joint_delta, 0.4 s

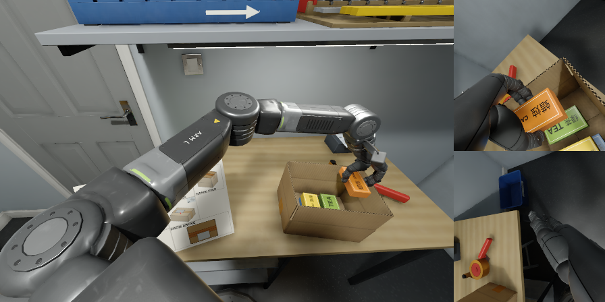R joints 31 61 13 76 79 -94 80, 480 -529 322, 42 82 -38, 42 -55 -72, 30, tips 55 104 74, 27 144 97, 4 153 102, -18 145 97, -40 122 85. L joints 92 5 -97 58 101 -54 -10, 570 -79 213, -4 8 -100, -49 87 9, 43, tips 14 -18 124, 23 -76 126, 6 -76 125, -10 -43 56, -22 -42 51. Torso joints 371. Base. Head 37 42. Camera 61 45 649, 59 44 -68, 60 -80 -1

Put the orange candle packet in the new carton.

R490497505500499506495499t500500500i500500500r500499500l500499501 L397475482443461575458486t501483497i499508498m500509498r500501501l500500500 T507 B500500500 E499500
